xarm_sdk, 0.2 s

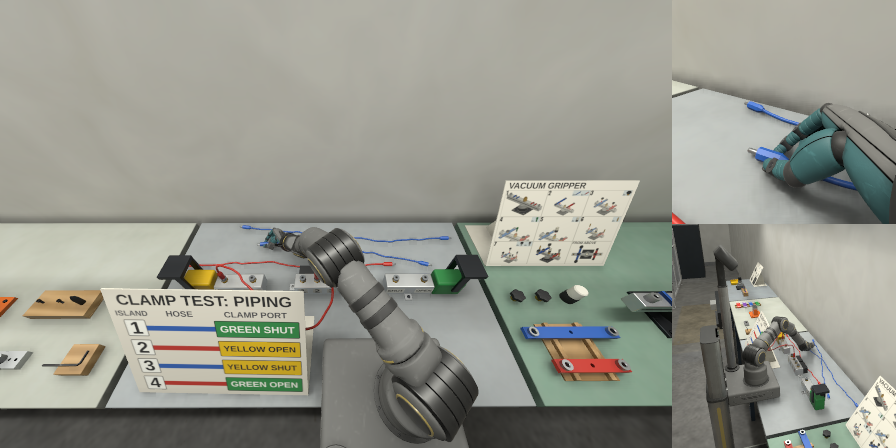R 530 421 10, -5 73 -69, 98 15 9, 1, tips 16 29 104, 13 49 105, 5 37 59. Base. Camera 18 159 701, 66 0 -75, -1 -100 0
arm.set_servo_cartesian([529.9, 421.2, 9.8, 172.3, -46.3, 104.2])
arm.set_gripper_position(12)
arm.move_thumb(15.9, 29.1, 103.9)
arm.move_index(13.3, 49.0, 105.0)
arm.move_middle(5.2, 36.8, 58.7)
base.move(0.0, 0.0, 0.0)

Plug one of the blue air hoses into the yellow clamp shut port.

arm.set_servo_cartesian([530.0, 420.9, 8.0, 172.3, -46.1, 104.1])
arm.set_gripper_position(4)
arm.move_thumb(16.2, 53.9, 92.3)
arm.move_index(18.2, 24.6, 92.7)
arm.move_middle(5.2, 36.8, 55.2)
base.move(-0.1, 0.1, 0.0)
